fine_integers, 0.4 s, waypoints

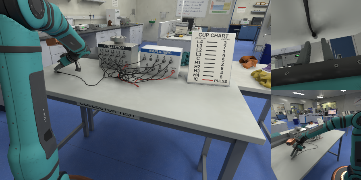R 610 371 35, -7 80 -59, -100 -9 0, 27. Camera -182 -386 364, 86 26 -43, 30 -95 3
60983,37130,3451,-17408,15929,8870,2711

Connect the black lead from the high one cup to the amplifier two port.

60909,37748,1602,-17393,15920,8866,2711
